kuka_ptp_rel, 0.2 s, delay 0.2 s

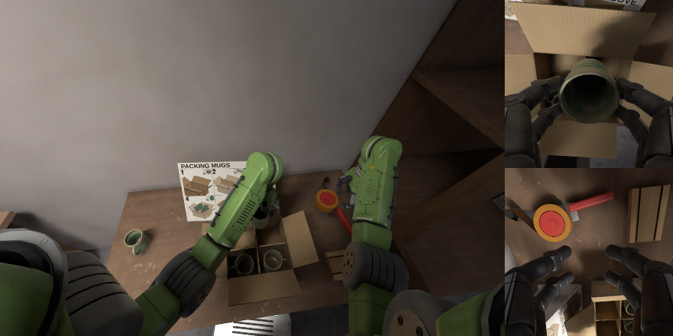R joints 15 -13 81 40 128 136 -75, 500 -315 258, 0 -1 -100, -99 -14 0, 39, tips 18 -28 147, 18 28 146, -18 28 146, -18 -28 146. L joints -31 -23 77 61 116 152 -108, 413 6 262, 0 1 -100, 26 -97 -1, 59, tips 19 39 146, 18 -37 146, -18 -37 146, -18 38 147. Torso joints 842. Base. Head 5 52. Camera 108 6 902, 61 5 -79, 9 -100 0

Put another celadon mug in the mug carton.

R: PTP_REL {A1 0.00, A2 0.00, A3 -0.07, A4 0.03, A5 0.05, A6 -0.07, A7 0.05}
R: GRIP(39.6)
L: PTP_REL {A1 -0.52, A2 1.56, A3 -5.58, A4 1.96, A5 3.97, A6 -4.82, A7 3.59}
L: GRIP(44.5)
